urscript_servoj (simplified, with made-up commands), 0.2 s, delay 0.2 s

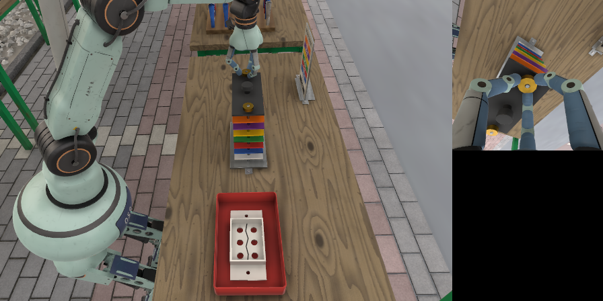R joints -37 19 78 -7 74 36, 427 301 243, 0 0 -100, 100 3 0, 24, tips 0 -20 145, 17 10 145, -17 10 145. Torso joints 157. Base. Camera 406 -568 823, -5 68 -73, 100 1 -5
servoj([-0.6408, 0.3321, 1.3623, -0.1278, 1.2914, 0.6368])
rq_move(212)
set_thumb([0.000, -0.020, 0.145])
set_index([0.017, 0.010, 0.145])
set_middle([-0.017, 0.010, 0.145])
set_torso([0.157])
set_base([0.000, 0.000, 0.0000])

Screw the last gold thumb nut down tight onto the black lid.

servoj([-0.6406, 0.3300, 1.3634, -0.1241, 1.2917, 1.5431])
rq_move(238)
set_thumb([0.000, -0.014, 0.142])
set_index([0.008, 0.005, 0.141])
set_middle([-0.009, 0.003, 0.141])
set_base([0.000, 0.000, 0.0001])
